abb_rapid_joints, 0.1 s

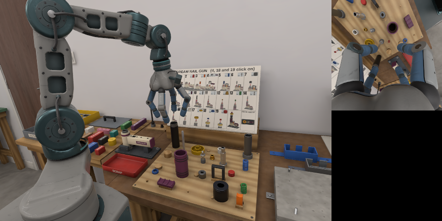R joints -40 78 2 107 1 66 -132, 460 -111 216, 6 -5 -100, -6 100 -5, 76, tips 0 -45 158, 50 0 158, 0 50 158, -50 0 158. Torso joints 569. Base. Camera -156 -351 446, 88 37 -31, 35 -93 -11
MoveAbsJ [-39.6,77.8,2.3,107.3,0.8,66.1,-132.2], vmax, fine, tool0;
g_MoveTo 76.0;
Set_thumb [0.0,-45.0,157.8];
Set_index [49.7,0.0,157.9];
Set_middle [0.0,49.9,157.9];
Set_ring [-49.7,0.0,157.9];
Set_torso [569.0];
Set_base [0.0,0.0,0.0];

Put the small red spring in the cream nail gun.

MoveAbsJ [-41.2,79.4,4.4,114.1,0.5,55.8,-133.0], vmax, fine, tool0;
g_MoveTo 53.3;
Set_thumb [0.0,-32.0,157.8];
Set_index [36.6,0.0,157.9];
Set_middle [0.0,36.9,157.9];
Set_ring [-36.7,0.0,157.9];
